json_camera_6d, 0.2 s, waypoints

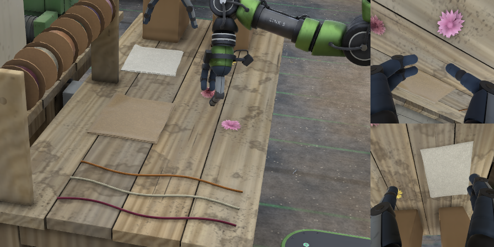R -45 -310 1865, -5 88 48, -98 -13 15, 126, tips 0 -75 146, 12 74 147, -12 74 147. L 64 -72 1590, -20 77 60, 15 63 -76, 48, tips 0 32 136, 12 -32 137, -12 -32 137. Camera 781, 5 -88 -48
{"right": {"position": [-0.045, -0.310, 1.865], "rotation": [-0.191, 0.465, -0.865, -0.980, -0.133, 0.145], "gripper": 0.126, "thumb": [0.000, -0.075, 0.146], "index": [0.012, 0.074, 0.147], "middle": [-0.012, 0.074, 0.147]}, "left": {"position": [0.064, -0.072, 1.590], "rotation": [0.967, 0.062, 0.245, 0.152, 0.634, -0.759], "gripper": 0.048, "thumb": [0.000, 0.032, 0.136], "index": [0.012, -0.032, 0.137], "middle": [-0.012, -0.032, 0.137]}}

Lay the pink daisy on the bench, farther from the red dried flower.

{"right": {"position": [-0.045, -0.310, 1.865], "rotation": [-0.191, 0.465, -0.864, -0.980, -0.133, 0.145], "gripper": 0.126, "thumb": [0.000, -0.075, 0.146], "index": [0.012, 0.074, 0.147], "middle": [-0.012, 0.074, 0.147]}, "left": {"position": [0.101, -0.048, 1.600], "rotation": [0.993, 0.115, 0.025, -0.041, 0.538, -0.842], "gripper": 0.056, "thumb": [0.000, 0.037, 0.135], "index": [0.012, -0.036, 0.137], "middle": [-0.012, -0.036, 0.137]}}
